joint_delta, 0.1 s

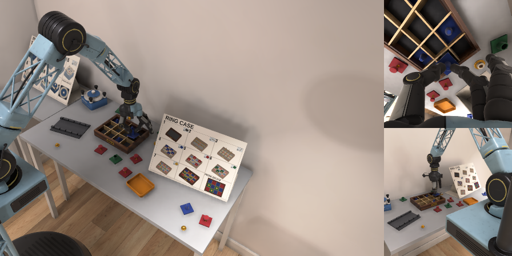R joints 11 38 7 107 -15 35 50, 702 -81 890, 1 -7 -100, 73 -68 6, 9, tips 0 -17 175, 30 95 176, 0 15 178, -30 94 176. Torso joints 508. Camera -210 -905 1987, 67 35 -65, 54 -83 11

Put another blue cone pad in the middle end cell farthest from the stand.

R498506497499500495505491t500507497i500501499m500488495r500500500
